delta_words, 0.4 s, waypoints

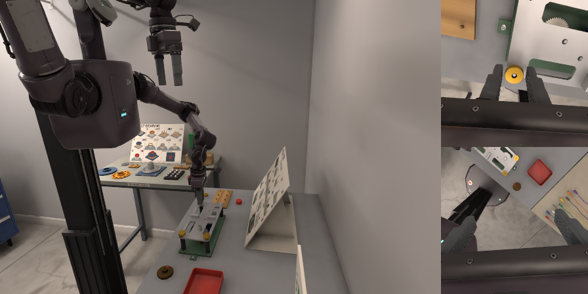R -141 16 681, 0 100 0, 54 0 -84, 110. L -116 535 942, 0 100 0, -12 0 -99, 32. Base. Camera 622, -2 30 95, 100 5 0

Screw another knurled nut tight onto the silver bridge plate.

R right 0 L left 1 down 1 ccw 15 close 13 B500500500
